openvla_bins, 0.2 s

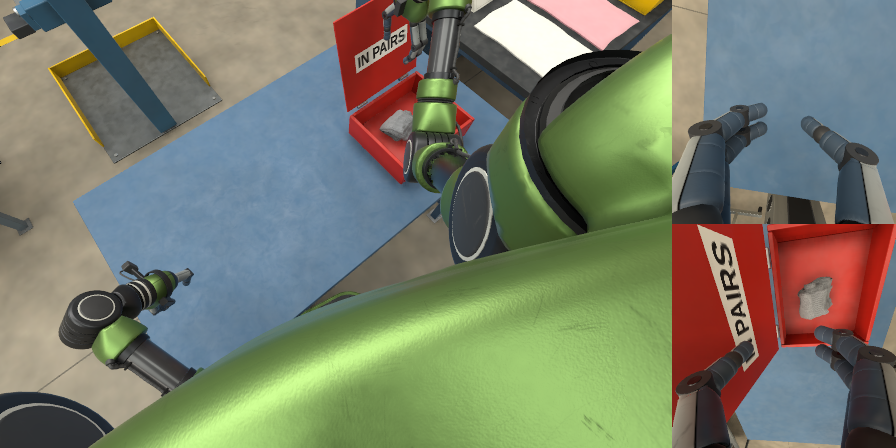R 161 -458 771, -5 28 96, 63 75 -19, 68, tips 0 -43 146, 12 41 147, -12 43 147. L -393 164 739, -13 23 96, 68 -68 26, 37, tips 0 28 145, 12 -26 146, -12 -26 146. Base. Camera 852, 0 -35 -94

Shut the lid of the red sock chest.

117 101 109 134 124 129 126 128 129 128 128 126 128 128 128 128 128 128 128 128 128 128 73 128 128 128 128 128 128 128 128 128 128 128 128
